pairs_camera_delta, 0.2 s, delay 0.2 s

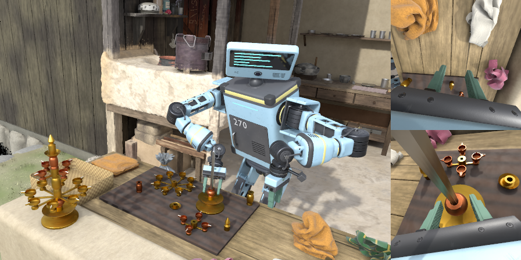R 77 295 1538, -18 88 -44, -98 -11 19, 58. L 302 275 1221, -4 94 35, -67 23 -71, 43. Base. Camera 900, 5 -94 -34

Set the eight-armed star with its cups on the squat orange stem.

R: position x=-3 y=-43 z=+16 rotation rx=+0.0 ry=+0.2 rz=+0.1 | L: position x=+0 y=+0 z=+0 | base forward=+0 left=+0 turn_left=+0.0
